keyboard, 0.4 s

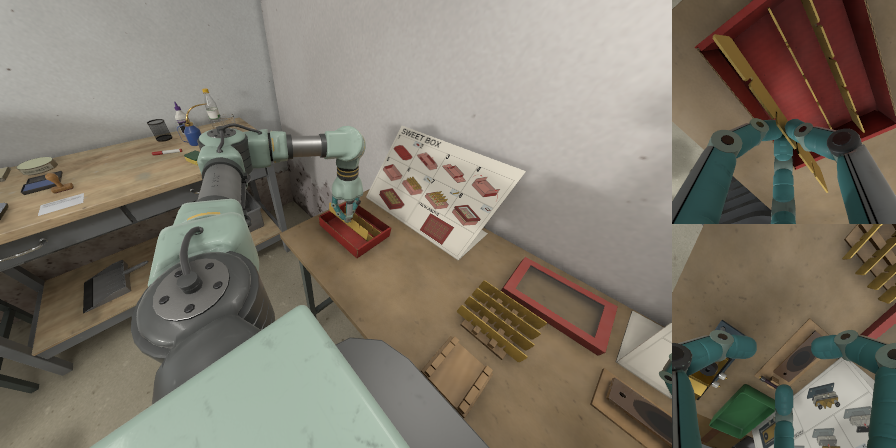R 466 371 27, 0 100 0, 67 0 75, 53, tips 0 -35 136, 30 18 136, -30 17 136. L 33 477 541, 1 100 -1, 79 0 62, 3, tips 0 10 147, 8 -5 147, -7 -5 147. Base. Head 52 43. Camera 1412, 0 69 73, 100 0 0

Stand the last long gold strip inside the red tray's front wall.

R> s1 L> f2 w1 x3
